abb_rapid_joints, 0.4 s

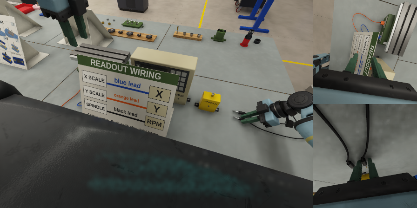R joints 52 39 -43 66 86 -81 -80, 514 -287 17, 0 54 -84, -100 1 0, 19. L joints 137 60 -110 105 -75 105 -49, 396 374 368, 1 16 -99, 100 0 1, 40. Torso joints 518. Base. Head 17 54. Camera 81 22 573, 57 18 -80, 30 -95 0
T_ROB_R: MoveAbsJ [51.6,38.9,-42.6,66.0,85.8,-81.1,-79.6], vmax, fine, tool0;
T_ROB_R: g_MoveTo 18.6;
T_ROB_L: MoveAbsJ [136.9,60.4,-110.1,105.1,-74.9,105.3,-48.5], vmax, fine, tool0;
T_ROB_L: g_MoveTo 39.9;
Set_torso [517.9];
Set_base [0.0,0.0,0.0];
Set_head [17.5,53.5];

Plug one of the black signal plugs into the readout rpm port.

T_ROB_R: MoveAbsJ [51.5,39.6,-42.3,68.0,85.9,-81.4,-76.5], vmax, fine, tool0;
T_ROB_R: g_MoveTo 0.1;
Set_base [-0.1,0.1,0.0];
